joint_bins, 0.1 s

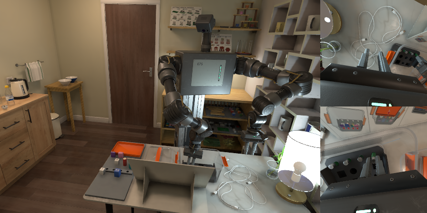R joints 64 5 -127 100 -69 -39 28, 340 -142 81, 14 -18 -97, -29 -95 13, 13. L joints 87 23 -118 111 -60 -17 -17, 448 158 233, 8 -5 -100, -23 -97 3, 26. Torso joints 922. Base. Camera 1248 -516 838, -92 18 -36, 18 98 3

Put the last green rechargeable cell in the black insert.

127 128 128 127 129 128 127 0 128 128 128 128 128 128 128 61 128 128 128 128
